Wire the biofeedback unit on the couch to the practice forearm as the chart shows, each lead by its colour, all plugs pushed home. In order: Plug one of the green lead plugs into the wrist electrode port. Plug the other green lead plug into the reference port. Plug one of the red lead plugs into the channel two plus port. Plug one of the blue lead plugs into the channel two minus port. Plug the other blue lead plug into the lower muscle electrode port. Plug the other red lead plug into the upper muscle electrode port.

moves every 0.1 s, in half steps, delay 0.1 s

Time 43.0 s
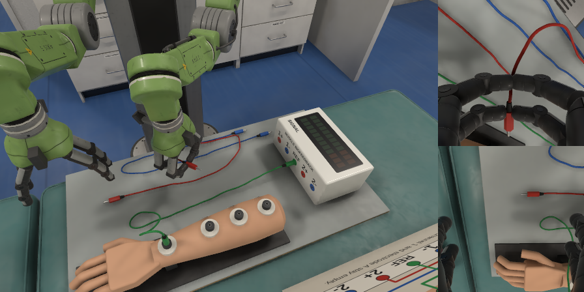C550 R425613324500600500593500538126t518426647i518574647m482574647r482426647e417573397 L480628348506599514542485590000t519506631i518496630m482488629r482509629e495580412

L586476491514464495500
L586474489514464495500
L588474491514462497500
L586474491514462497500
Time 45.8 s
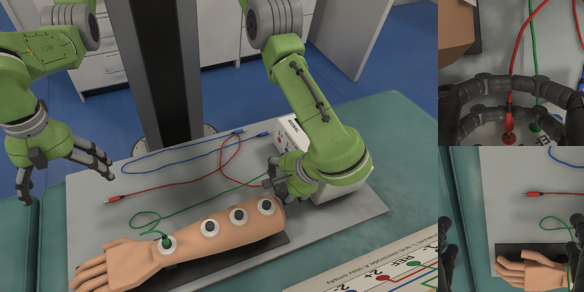C550 R425613324500600500593500538126t518426647i518574647m482574647r482426647e417574397 L535642344483590540469457585000t518505630i518496630m482488629r482509629e524567391

L508498504
L508498504
L508498506
L510498506
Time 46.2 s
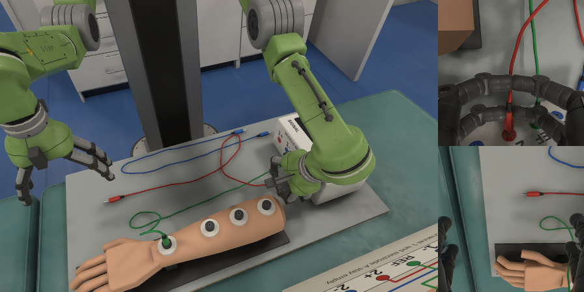C550 R425613324500600500593500538126t518426647i518574647m482574647r482426647e417574397 L536642344483590540469457584000t518505630i518496630m482488629r482509629e525567391

hold
hold
hold
L510498506
L514498509
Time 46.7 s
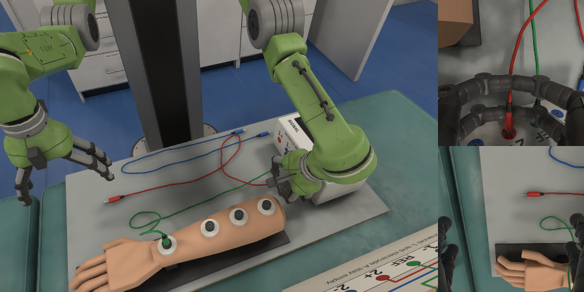C550 R425613324500600500593500538126t518426647i518574647m482574647r482426647e417574397 L536642344483590540469457584000t518505630i518496630m482488629r482509629e526567391

L516500509
L518500509
L520498509
L520498511
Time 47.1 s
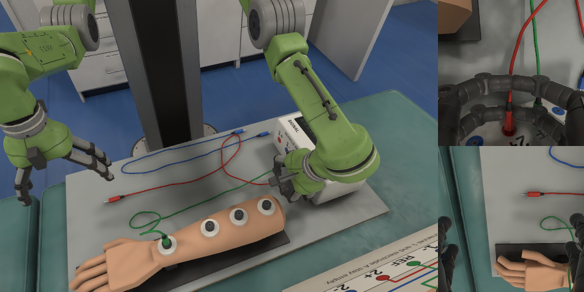C550 R425613324500600500593500538126t518426647i518574647m482574647r482426647e417574397 L538642345483590540469457585000t518505630i518496630m482488629r482509629e526567392

hold
hold
L506498504
L502498504
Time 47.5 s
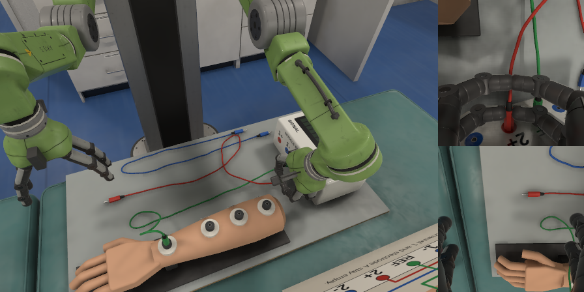C550 R425613324500600500593500538126t518426647i518574647m482574647r482426647e417574397 L539642345483590540469457585000t518505630i518496630m482488629r482509629e526567392

L500498502
L498498502
hold
hold
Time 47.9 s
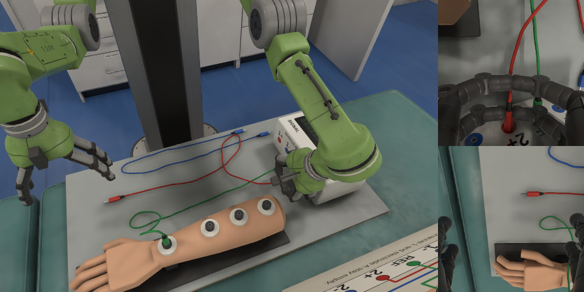C550 R425613324500600500593500538126t518426647i518574647m482574647r482426647e417574397 L539642345483590540469456584000t518505630i518496630m482488629r482509629e526567392

Lt500484487i500524480m500524483r500476482
Lt500495494i500510491m500513492r500488492
Lt500508500i500493499m500499500r500503500
Lt500513501i500486501m500494502r500509502
Lm500493501r500510501
Lm500494501r500510501
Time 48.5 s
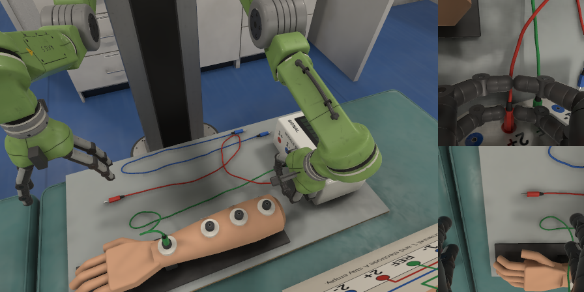C550 R425613324500600500593500538126t518426647i518574647m482574647r482426647e417574397 L539642345483590540469457584010t518514630i518489629m482485630r482513630e526567392

Lt500502500m500497500r500504500
Lm500500501r500501500
L498486496m500501500r500498500
L499466486
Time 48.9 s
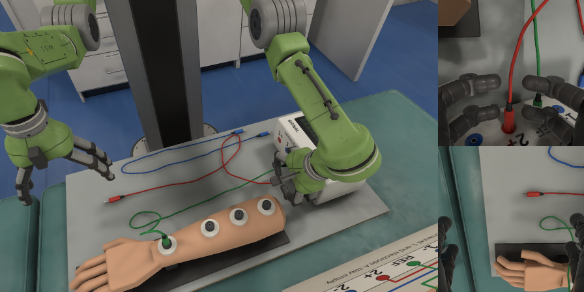C550 R425613324500600500593500538126t518426647i518574647m482574647r482426647e417574397 L538642345483590540469456584020t518518630i518482631m482481631r482519630e526566391

L493440486494500498500r500499500e494486504
L484422501486502495500
L477430531480502493500
L475458563480502491500
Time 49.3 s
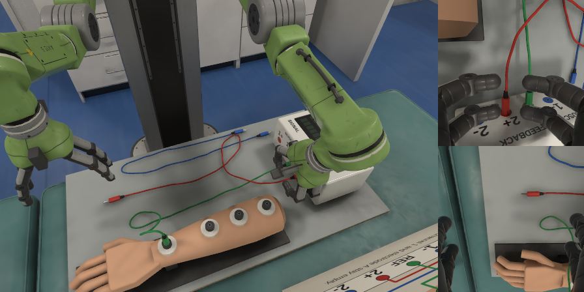C550 R425613324500600500593500538126t518426647i518574647m482574647r482426647e417574397 L537630343486593534468464588020t518518630i518482631m482482631r482518630e522565399

L477482585484500493500
L476492595484500493500
L476498599484502493500
L474506607484502493500
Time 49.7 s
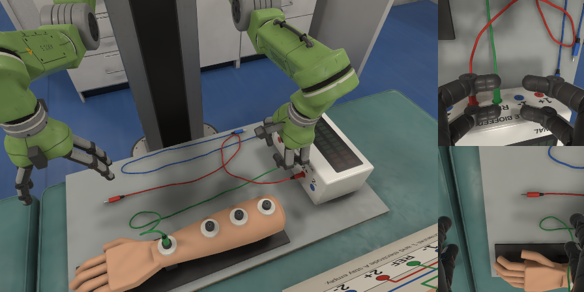C550 R425613324500600500593500538126t518426647i518574647m482574647r482426647e417574397 L531625360492598520467479592020t518518630i518482631m482482631r482518630e514572425

L472516613482502493500
L474532609480502493500
L476552595480500493500
L483560567486500495500
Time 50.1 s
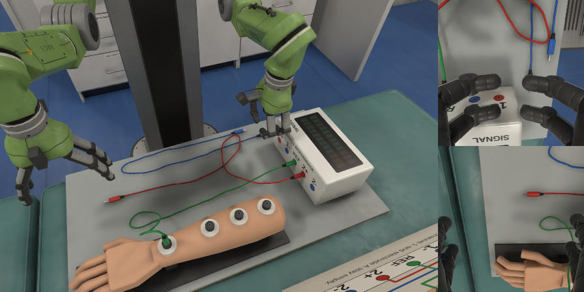C550 R425613324500600500593500538126t518426647i518574647m482574647r482426647e417574397 L526630381498600505467495594020t518518630i518482631m482482631r482518630e506581454

L493554534494500498500
L500538510498500498500
hold
hold
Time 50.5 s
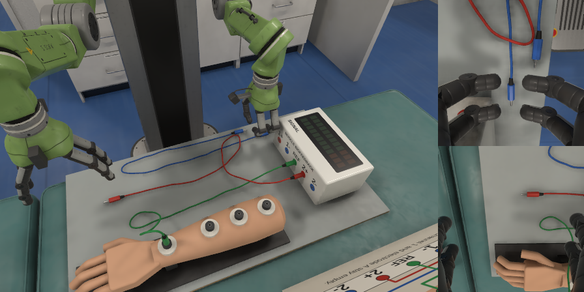C550 R425613324500600500593500538126t518426647i518574647m482574647r482426647e417574397 L524640387500600500467500594020t518518630i518482631m482482631r482518630e504585461

hold
hold
hold
L500522502500498502500e500514502
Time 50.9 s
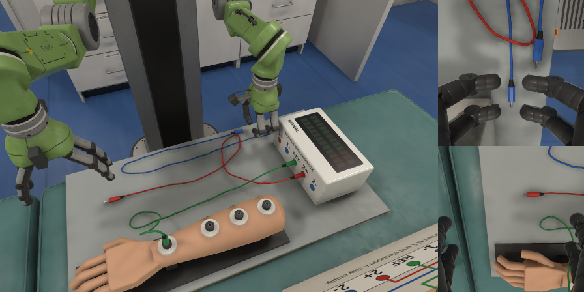C550 R425613324500600500593500538126t518426647i518574647m482574647r482426647e417574397 L524640387500600500467500594020t518518630i518482631m482482631r482518630e504585461

L500544502498494504500
L500550502
L498540502
L498530502500498500500
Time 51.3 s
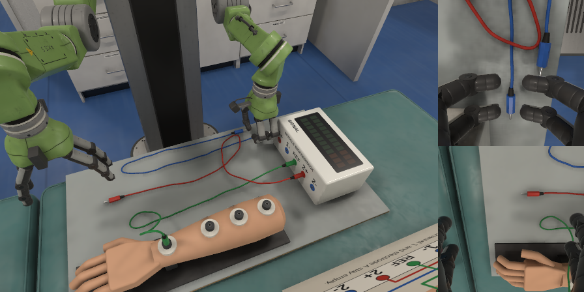C550 R425613324500600500593500538126t518426647i518574647m482574647r482426647e417574397 L524648387499600499465500594020t518518630i518482631m482482631r482518630e504588461

L498520502
L500510502
hold
hold
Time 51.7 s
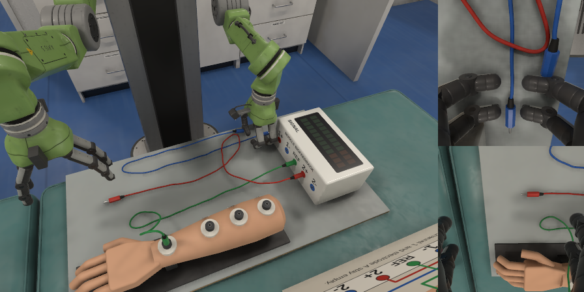C550 R425613324500600500593500538126t518426647i518574647m482574647r482426647e417574397 L524651387498600500464500593020t518518630i518482631m482482630r482518630e504589461

Lt500497501i500503500m500503501r500497501
Lt500496501i500505500m500504501r500495501
Li500505500m500505500r500495500
Lt500496500i500505500m500505500r500495500
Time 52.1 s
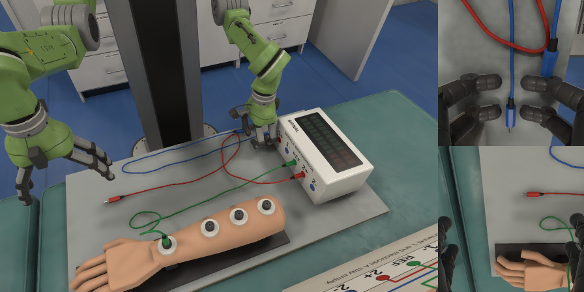C550 R425613324500600500593500538126t518426647i518574647m482574647r482426647e417574397 L524651387499600500464500593014t518515631i518485631m482484631r482516631e504589461

Lt500497500i500505500m500505500r500495500
Lt500497500i500505500m500505500r500495500
Lt500497500i500505500m500505500r500495500
Lt500497500i500505500m500501500r500501500
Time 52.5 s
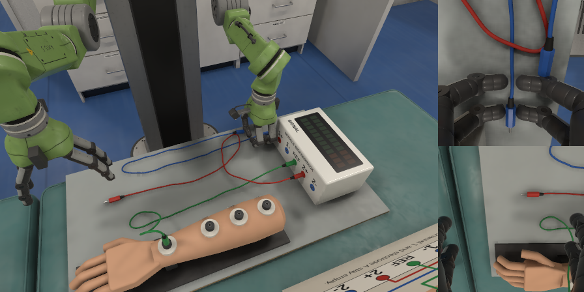C550 R425613324500600500593500538126t518426647i518574647m482574647r482426647e417574397 L524651387499600500464500593005t518511631i518491631m482487631r482513631e504589461

Lt500496500i500505500m500499500r500501500
Lt500496500
Lt500496500i500505500
Lt500495499i500506499
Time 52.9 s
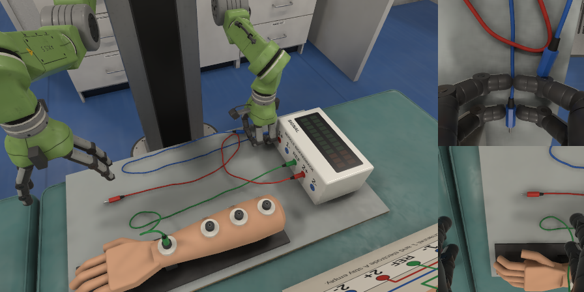C550 R425613324500600500593500538126t518426647i518574647m482574647r482426647e417574397 L524651387499600499464500593000t518508631i518494631m482487630r482513630e504589461

Lt500499499i500502499m500501500r500499500
Lt500491493i500514490m500514492r500486492
Lt500484487i500524480m500524483r500476483
Lt500480484i500529474m500528478r500472478
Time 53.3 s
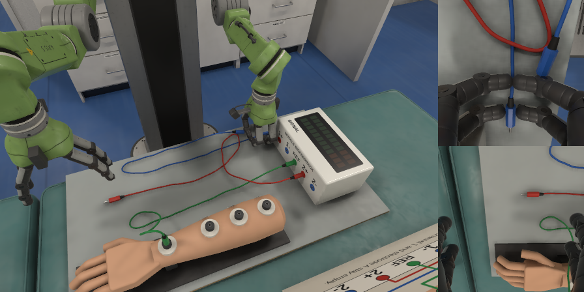C550 R425613324500600500593500538126t518426647i518574647m482574647r482426647e417574397 L524651387498600499464500593000t518508631i518494631m482489630r482511630e504589461

L498500502r500474480
L500488502i500528476m500527480
L500474502r500474481
L500458502
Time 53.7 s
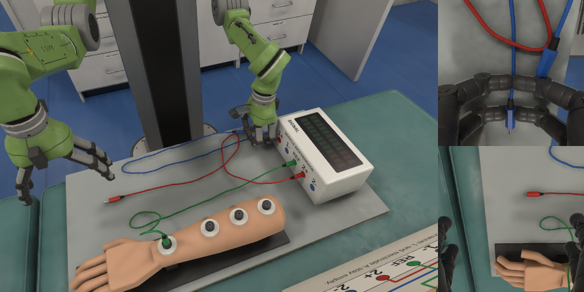C550 R425613324500600500593500538126t518426647i518574647m482574647r482426647e417574397 L524650387498600500464500593000t518507630i518495630m482490629r482510628e504588461

L498454504
L500468502i500528475
hold
hold
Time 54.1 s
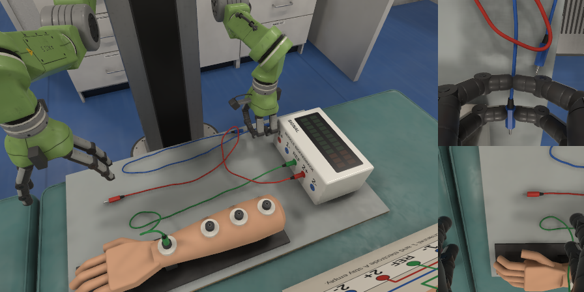C550 R425613324500600500593500538126t518426647i518574647m482574647r482426647e417574397 L524643387499600499464500593000t518507631i518495630m482490629r482510628e504586461

hold
hold
L498494502
L492472502
